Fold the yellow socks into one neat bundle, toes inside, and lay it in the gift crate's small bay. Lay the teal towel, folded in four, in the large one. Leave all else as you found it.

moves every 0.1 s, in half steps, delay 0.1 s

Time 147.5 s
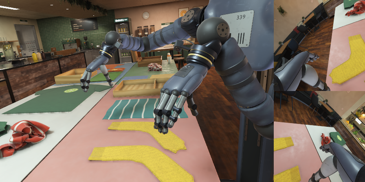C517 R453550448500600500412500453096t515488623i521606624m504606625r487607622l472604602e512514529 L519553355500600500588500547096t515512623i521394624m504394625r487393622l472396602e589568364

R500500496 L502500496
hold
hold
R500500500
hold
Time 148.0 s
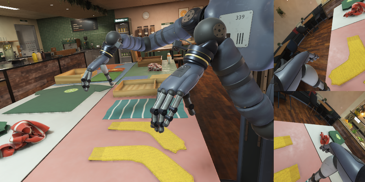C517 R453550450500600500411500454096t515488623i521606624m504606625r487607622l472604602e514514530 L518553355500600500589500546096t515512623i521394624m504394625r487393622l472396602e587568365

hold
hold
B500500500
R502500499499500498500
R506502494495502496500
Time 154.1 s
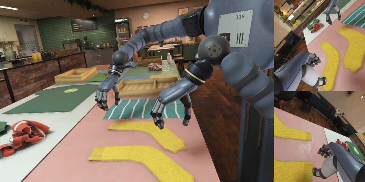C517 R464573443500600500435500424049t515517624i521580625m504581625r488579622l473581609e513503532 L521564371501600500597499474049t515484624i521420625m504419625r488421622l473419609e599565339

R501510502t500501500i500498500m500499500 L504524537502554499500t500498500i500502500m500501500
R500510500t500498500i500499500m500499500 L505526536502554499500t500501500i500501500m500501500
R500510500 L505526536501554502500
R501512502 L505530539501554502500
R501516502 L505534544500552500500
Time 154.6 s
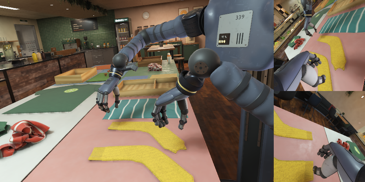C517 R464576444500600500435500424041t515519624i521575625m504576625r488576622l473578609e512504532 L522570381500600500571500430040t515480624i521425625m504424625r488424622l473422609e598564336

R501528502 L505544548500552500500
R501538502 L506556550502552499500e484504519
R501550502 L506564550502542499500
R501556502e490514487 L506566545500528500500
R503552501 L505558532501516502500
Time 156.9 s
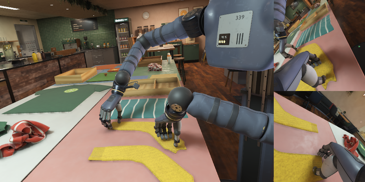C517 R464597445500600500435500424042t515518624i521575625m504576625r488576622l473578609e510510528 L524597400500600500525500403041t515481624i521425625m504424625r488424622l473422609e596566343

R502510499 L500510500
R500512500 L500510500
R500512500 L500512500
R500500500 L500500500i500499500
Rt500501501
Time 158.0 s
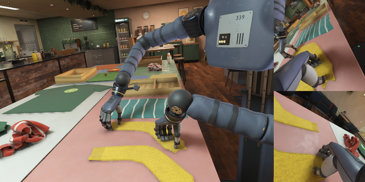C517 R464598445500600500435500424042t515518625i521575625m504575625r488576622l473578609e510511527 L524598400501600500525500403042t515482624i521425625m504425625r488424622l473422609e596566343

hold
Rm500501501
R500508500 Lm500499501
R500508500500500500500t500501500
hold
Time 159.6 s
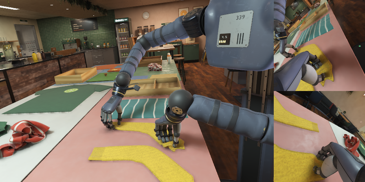C517 R465598445500600500435500424028t515521624i521563626m504564625r488564622l472566609e510511527 L524598400499600500525501403024t515474624i521434625m504436625r488436622l472434609e596567343

Rt501506500i500494500m500496500r500495500l500495500 Lt500495500i500505500m500505500r500505500l500505500
Rt500506500i500494500m500495500r500494500l500495500 Lt500495500i500506500m500505500r500505500l500505500
R498508501t500506500i500494500m500495500r500494500l500495500 Lt500495500i500506500m500505500r500505500l500505500
Rt500507500i500494499m500495500r500494500l500495500 Lt500495500i500506500m500505500r500505500l500505500
Rt500507500i500493499m500495500r500494500l500495500 Lt500495500i500506500m500505500r500505500l500505500
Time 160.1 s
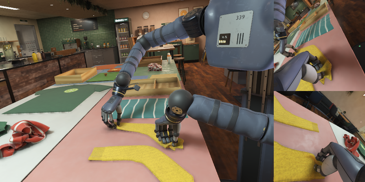C517 R465598445500600500435500424014t515527625i521554626m504557625r488556622l472558609e510511527 L524598400499600500525501403011t515468625i521441626m504442625r488444622l472442609e596566343

Rt500507500i500494499m500495500r500494500l500494500 L498510497t500494500i500507500m500505500r500506500l500506500
Rt500508499m500495500r500495500l501494500 Lt500494500i500507499m500505500r500506500l501506500
Rt500509499m500495500 L500510496t500493500i500502499m500505500
Rt500504499m500495500 Lt500492500m500506500
Rt502519494i499492497m500497498
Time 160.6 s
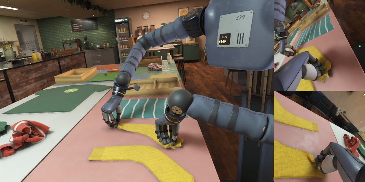C517 R465598445500600500435500424001t515532625i521547624m504550625r488548622l472549610e510511527 L523598401499600500525501403000t514462625i521447626m504449626r487452622l472451609e596566343

Rt504534485i498484492m501493495 L500510496t502481493i499512496m500505497
Rt506545476i497478488m501490493 L500510496t504464483i498523491m501511494
Lt507453473i497528487m501515491
hold
L501508497
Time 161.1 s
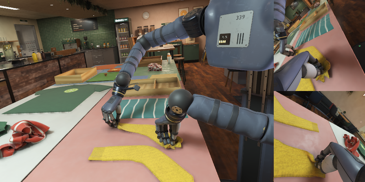C517 R465598445500600500435500424000t515535625i521548625m506549625r488547622l473549609e510511527 L523598400499600500525500403000t514460626i521449626m505449626r488453622l473451609e596566343

L501508497
hold
R500504500 L501504497
R499488498 L501488495
R499466494 L500468493
R498446492 L500448493
R499436491 L502438492499502498500t506458475
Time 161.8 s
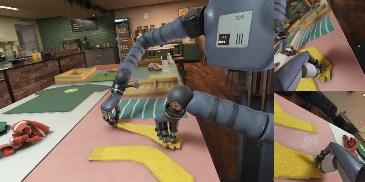C517 R464594444500600500435500424000t515535625i521548625m506549625r488547622l473549609e510510528 L523594399500600500525500403000t513454624i522452625m505450626r488453622l473451609e595566342

R499444491 L500444493t508462477
R499458494 L499458494501500497500
R499478498 L498478497m500515492
Lt502504501i499498501m499500499r500496500l500496500
hold
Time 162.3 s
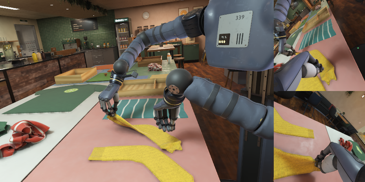C517 R464583443500600500435500424000t515535625i521548625m506549625r488547622l473549609e511506530 L523583398501600500525500403000t513452624i522452625m505450627r488453622l473451609e591563340

hold
R499500498 Lt502496498i499503498m500502498
Lt502491497i500505498m500503498
Lt503490497i500506498
R499500498 Lt502493498i500504499m500502499
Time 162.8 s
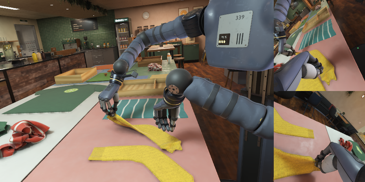C517 R464583443500600500435500424000t515536624i521548625m506549625r488547622l473549609e511506530 L523583398501600500525500403000t513456624i521449625m504449625r488449622l473447609e590563340

Lt502499499i500501499m500501499
Lt501500499
Lm500501500
Lt501497499i500502500m501501500
L499504503t501499499i500500501m500499500r500498500l499498500
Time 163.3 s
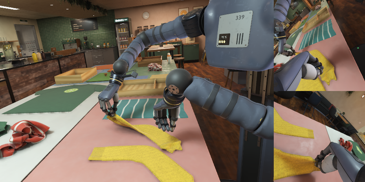C517 R464583443500600500435500424000t515536624i521548625m506549625r488547622l473549609e511506530 L523583398501600500525500403000t513457624i522449625m503449625r488449622l473447609e590563340

L498510504t501510501i500490502m500491501r499488501l499493501
L498516504t501522501i501480501m500480500r500483501l499482501
L498520504t501524501i500480500m500477501r500481500l500479500
L499522505501500502500i499483499m500484499r501488499
L499522505i499491498r500491499l501492499
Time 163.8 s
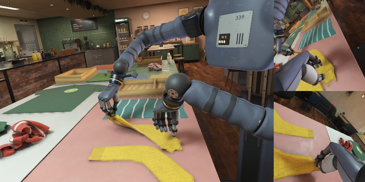C517 R464583443500600500435500424000t515536624i521548625m506549625r488547622l473549609e511506530 L523586399501600500525500403033t515478625i522430627m504429626r487431622l472428610e591564341

L499522505l501496499
L496520505
L498518504
L498514504
L499510503t500499500
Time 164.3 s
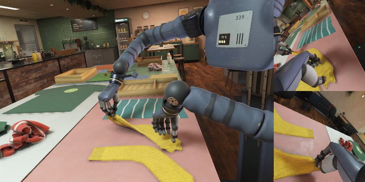C517 R464583443500600500435500424000t515536624i521548625m506549625r488547622l473549609e511506530 L522592400500600500525500403043t515482625i521424626m504425625r487424622l473422609e592565342

hold
hold
hold
L502518499
L501534497499498503500
L502532499
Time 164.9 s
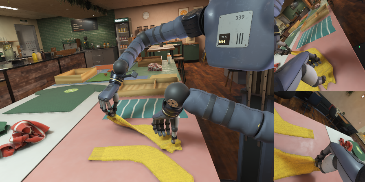C517 R464583443500600500435500424000t515536624i521548625m506549625r488547622l473549609e511506530 L522594401500600500525500403042t515482625i521424626m504425625r487424622l473422609e593565343

L500522500
L500512500
Li499500500
hold
Lm501499501
Lt500495500i500504500m501503501r500505500l500505500
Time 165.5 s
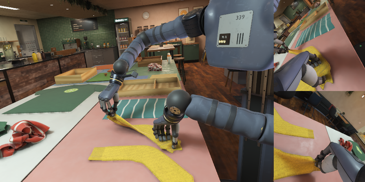C517 R464583443500600500435500424000t515536624i521548625m506549625r488547622l473549609e511506530 L522598401499600500526500403042t515482625i521425625m504425625r487424622l473422609e595566343

Lm500504500
Lt500495500i500505500m500505500r500505500l500505500
L501506497t500495500i500505500m500505500r500505500l500505500
Lt500495500i500505500m500505500r500505500l500505500
Lt500495500i500505500m500505500r500505500l500505500
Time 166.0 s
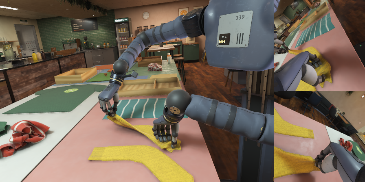C517 R464583443500600500435500424000t515536624i521548625m506549625r488547622l473549609e511506530 L522598401499600500526500403032t515477625i521430625m504431625r487431622l473429609e595566343

Lt500494500i500505500m500505500r500505500l500505500
Lt500494500i500505500m500505500r500505500l500505500
Lt501494500i500505500m500505500r500506500l500505500
L502508499t501494500i500505500m500505500r500506500l500505500
Lt501494500i500505500m500505500r500506500l500505500
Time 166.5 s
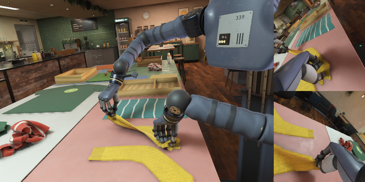C517 R464583443500600500435500424000t515536624i521548625m506549625r488547622l473549609e511506530 L522598400499600500526500403018t515470625i521437625m504438625r487440622l472437609e595566343

Lt500493500i500505500m500505500r500506500l500505500
Lt500493499i500506500m500505500r500506500l500505500
L502506499t500493499i500506500m500505500r500506500l500505500
Lt501493500i500506500m500505500r500506500l500505500
L501508497t501495500i500507500m500505500r500505500l500505500
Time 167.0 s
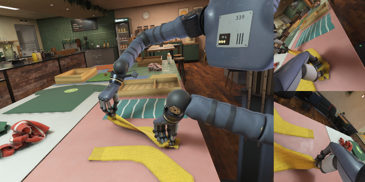C517 R464583443500600500435500424000t515536624i521549625m506549625r488547622l473549609e511506530 L522598401499600500526501403003t514463625i521443626m504445626r487449622l472445609e595566343

Lt501494500i500508499m500506500l500505500
L501508497499500498500t501492499i500503499m500506499
Lt501489496i499508497m500504498
Lt503472489i498516494m501508496
L502506496t506458478i498523489m501512493
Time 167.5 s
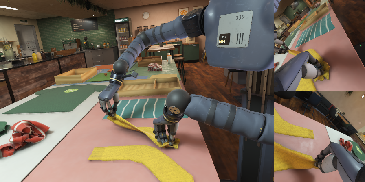C517 R464583443500600500435500424000t515536624i521549625m506549625r488547622l473549609e511506530 L522598401499600500526501403000t514462626i521448626m504448626r487453622l472451609e594566343

Lt507453473i498526487m501514492
L501506497t507454474
Lm502513493
L502506499
hold
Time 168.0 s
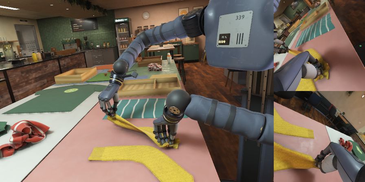C517 R464583443500600500435500424000t515536624i521549625m506549625r488547622l473549609e511506530 L522598400499600500526500403000t515460625i521448626m504449626r487453622l472451609e594566343

hold
hold
L502486499
L502466499
L499446498
L500438500
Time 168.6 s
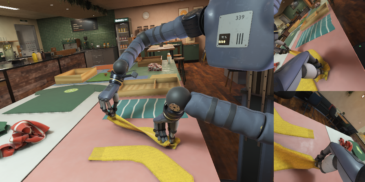C517 R464583443500600500435500424000t515536624i521549625m506549625r488547622l473549609e511506530 L522595400499600500526500403000t514459625i521448626m502450625r487453622l472451609e594565342

L500444500499502498500
L500458500e478484487
L500476500e487488487
hold
hold
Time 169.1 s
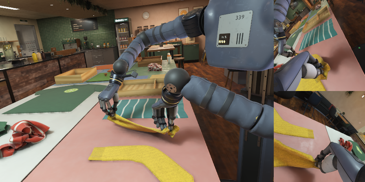C517 R464583443500600500435500424000t515536624i521549625m506549625r488547622l473549609e511506530 L522583400500600499525499403000t514459625i521448626m502450625r487453622l472451609e588562340

hold
hold
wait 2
R497486483500498500500 L500488484502498499500
R495472464500496500500 L500474465502496499500
R493462446500496500500 L501464448500494500500
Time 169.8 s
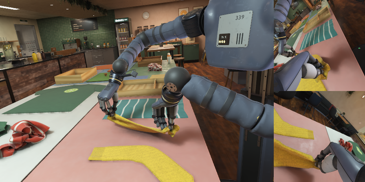C517 R463581440500600500436500423000t515536624i521549625m506549625r488547622l473549609e510506529 L522581398500600500526500403000t514459625i521448626m502450625r487453622l472451609e588562339

R495462438500494500500 L504462437500492500500
R500466430500492500500 L509468437500492500500
R507476426500492500500e464504452 L514478438500492500500
R516496425500492500500 L520498444500490500500
R520516428500492500500 L523518449500492500500
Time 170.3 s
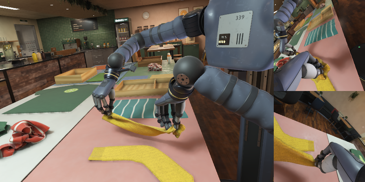C517 R464573422500600500441500419000t515536624i521549625m506549625r488547622l473549609e502508519 L524573382500600500533500406000t514459625i521448626m502450625r487453622l472451609e593558330

R513536432500494500500 L513536452500494500500
R498548438500496500500 L499548452500496500500
R484558446 L486556453
R476560452 L475560454
R474560457 L473560455
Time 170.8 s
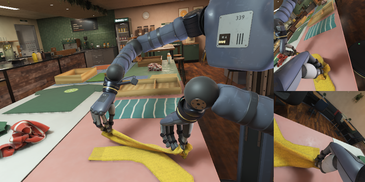C517 R464584405501600500445501417000t515536624i521549625m506549625r488547622l473549609e495515503 L525584369500600501537501407000t514459625i521448626m502450625r487453622l472451609e603558325

R474556460 L474556460
R479546468 L479546468
R484534477 L484536477
R492518486 L493518488
R498506497 L498504497
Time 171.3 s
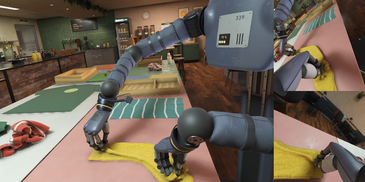C517 R458597397501600500444501417000t515536624i521549625m506549625r488547622l473549609e494523490 L519597360500600501537500407000t514459625i521448626m502450625r487453622l472451609e601558325

L500500500
hold
hold
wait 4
Rt505537481i497480490m499493496r500502500l499503500 Lt506461479i497523489m502509495r500498500l500498501
Rt502517492i499498498m499506499r500508500l497511501 Lt503483491i499506496m501496498r500492500l498490501
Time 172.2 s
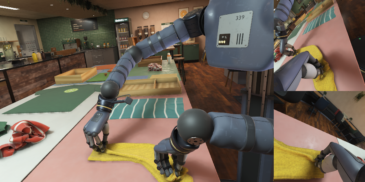C517 R458597396500600500444500417000t515536624i521549625m506549625r488547622l473549609e494524490 L519597360500600500537500407000t514459625i521448626m502450625r487453622l472451609e601558325

Rt500493499i500518501m498516501r499523500l498523501 Lt501511499i499486499m502482500r499481501l499480501
Rt500483500i500523501m499520501r499525500l500523500 Lt500522500i499480499m501478501r500477500l500479500
Rt500477501i499522499m499517500r500518500l501514499 Lt501526500i499480498m502482500
Rt500486501i500513499m500512500r501508499l501508499 Lt500516500i500488500m501490500r501491499l501492499
Ri500505499m500506500l501504499 Lt500505500i500497500m501497500r500496499l501496499
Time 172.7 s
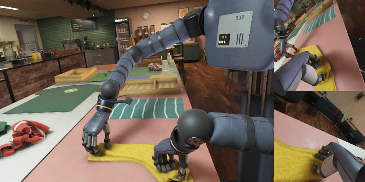C517 R458597396500600500444500417035t515521624i521572625m504570625r487573622l471573610e494524490 L519597360500600500537500407036t515479624i521427625m504428625r487429622l471428610e601558325

Lr500498500l501497499
Rt500501500r500501500 Lt500499500
Lt500499500
L502500496
R500498500 L505498490
R500496500 L508496486
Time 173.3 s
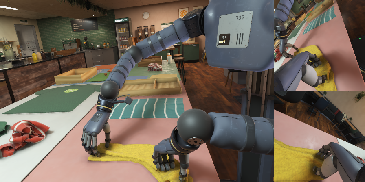C517 R458597396500600500444500417040t515519624i521575625m504574625r488575621l472577609e494524490 L519597360500600500537500407038t515480624i521427625m504427625r487426622l472424609e602558325

R500494500e498488504 L510496485
R501484502 L507486489
R502464503 L502464496500498500500
R502442515500504500500 L496446505500496500500
R503428533500510500500 L489436516500492500500
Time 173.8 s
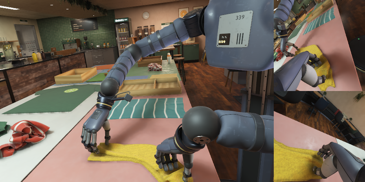C517 R458593397500600500444500417040t515519624i521575625m504574625r488575621l472577609e493521491 L520593357500600500537500407038t515480624i521427625m504427625r487426622l472424609e603557323

R506430561500516500500 L480444528500484500500e476500510
R509442585500524500500 L473464540499476498500e474510523
R511458603500530500500 L466484548499472498500
R511466608500532500500 L464494552500472500500
R512472609502534499500 L463500550500472500500
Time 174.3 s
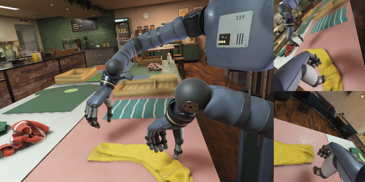C517 R460577415499600499430499428040t515519624i521575625m504574625r488575621l472577609e498513509 L514582365501600500552500415038t515480624i521427625m504427625r487426622l472424609e597557326

R512472609502534499500 L464500549500470500500
R512474609501532497500 L466502548501472502500
R510474610499532498500 L466506548499474503500
R510480610500532500500 L468514545498478501500
R513486611502532499500 L473524540500484500500
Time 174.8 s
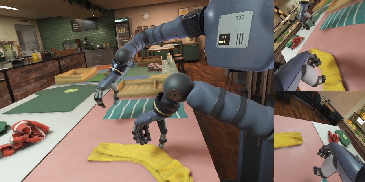C517 R463569445500600499412500453040t515519624i521575625m504574625r488575621l472577609e512504531 L505582378500600500573500431038t515480624i521427625m504427625r487426622l472424609e590561336

R512490605502532499500 L477532532500490500500e489500513
R511494596500528500500 L484536524e491496501
R508498579500524500500 L488534514e496500505
R506500561502518499500 L491528512e499504510
R503500540502512499500 L493518509
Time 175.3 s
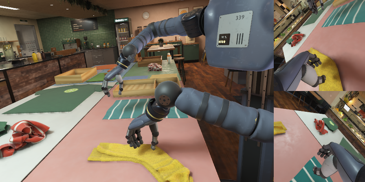C517 R466567472500600499402499479040t515519624i521575625m504574625r488575621l472577609e528494544 L499590386501600500578499438038t515480624i521427625m504427625r487426622l472424609e587562341

L498508504
hold
L502500499500498500500
R500500500
hold
